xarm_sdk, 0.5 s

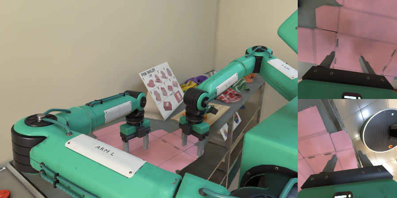R 455 -106 47, 6 -1 -100, -100 7 -6, 70. L 590 65 47, 0 1 -100, 0 -100 -1, 80. Base. Camera 19 463 501, 73 -60 -33, -65 -76 -4
right.set_servo_cartesian([454.8, -106.2, 47.2, -176.5, -0.1, -94.0])
right.set_gripper_position(541)
left.set_servo_cartesian([589.8, 65.4, 47.1, -179.3, 0.2, 0.0])
left.set_gripper_position(618)
base.move(0.0, 0.0, 0.0)

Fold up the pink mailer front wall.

right.set_servo_cartesian([454.2, -105.6, 46.0, -176.4, 0.1, -95.2])
left.set_servo_cartesian([589.3, 65.2, 47.5, -179.3, 0.3, 0.0])
